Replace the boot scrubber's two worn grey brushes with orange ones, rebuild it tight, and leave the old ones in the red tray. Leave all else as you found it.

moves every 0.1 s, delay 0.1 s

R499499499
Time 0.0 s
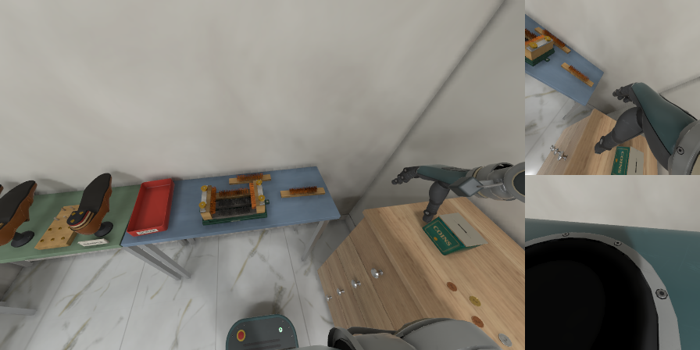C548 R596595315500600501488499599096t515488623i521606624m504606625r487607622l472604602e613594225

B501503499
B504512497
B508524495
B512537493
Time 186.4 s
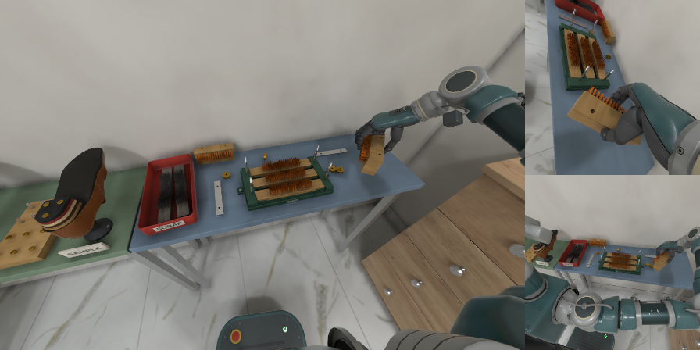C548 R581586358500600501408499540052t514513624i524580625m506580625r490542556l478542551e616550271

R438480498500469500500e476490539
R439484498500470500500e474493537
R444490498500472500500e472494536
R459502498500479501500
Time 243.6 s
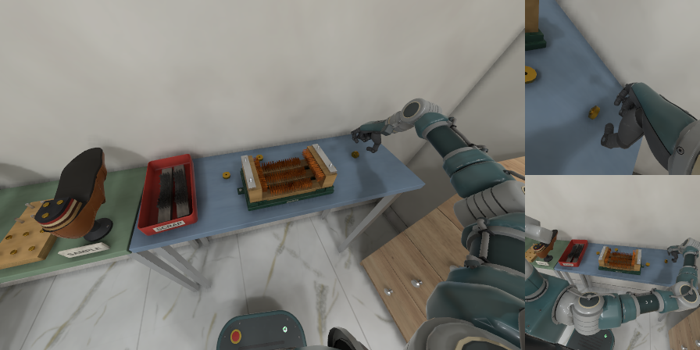C548 R599613390502600502448499586025t517520606i517575608m507543574r490540566l478539559e605568286

hold
hold
Rt500502500i500497500
Rt501508500i501492500
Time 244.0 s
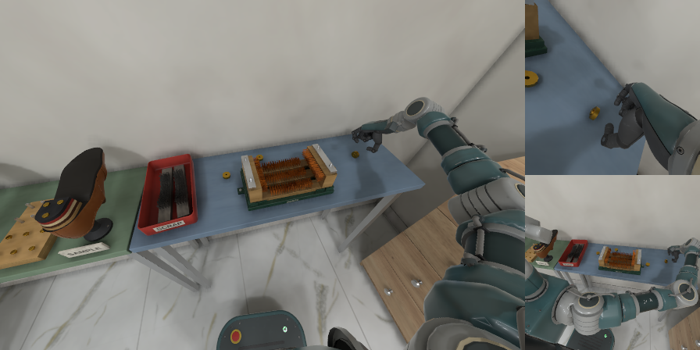C548 R599612390499600501448498586025t517520606i517575608m507543574r490540566l478539559e603569288

Rt501511500i501488500
Ri501489500
Rt500507500i500495500
R500501498t499501500
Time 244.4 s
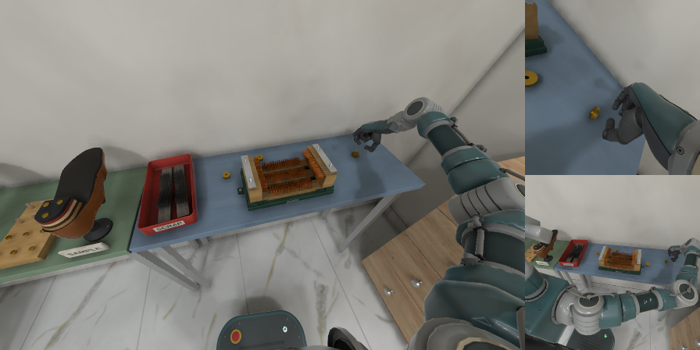C548 R599613390499600501448499586008t518530606i518562608m507543574r490540566l478539559e603569288

R500510498t500496499i501497498m500500499r500501499l501500499
R499518498t500496500i500499500m500500501r500501500l501500501
R495514497t500503500i500499500r500500501
R491504495t500502500i500499500m499500500r500499500l500500501
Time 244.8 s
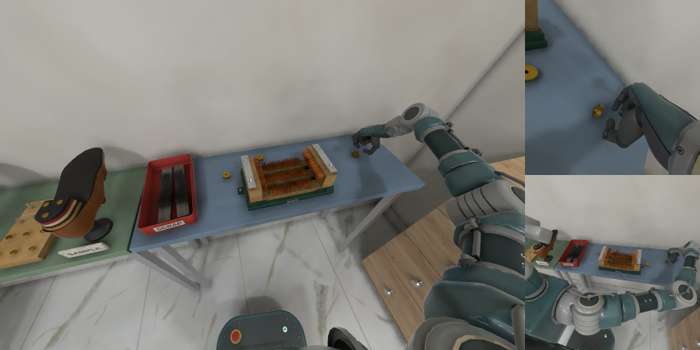C548 R599618389499600501449499586008t517529606i518561607m507543574r490541566l479539559e603570288

R489499493t500501500i500500501m499500500r500499500
R489499492t501500500i500499500
R490500493t500503499i500497499m500500499r500501499l500500499
R491497493t500501500i500500499m501500500r500501500l500500499
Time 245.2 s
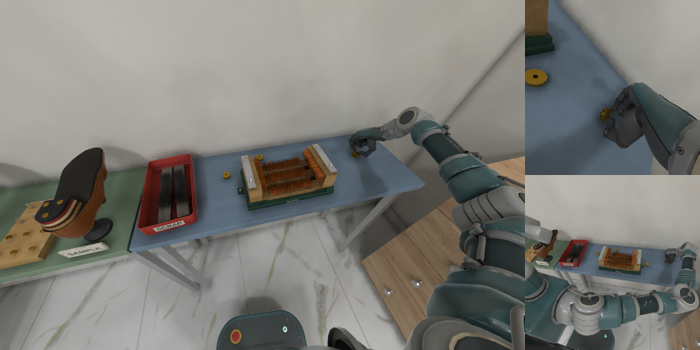C548 R595618387500600501448499586006t518531606i518560608m506543574r490540566l479539560e605571286

R490488494t500502500i500501500m500500501l501500500
R490480494l500500501
R493483495
hold
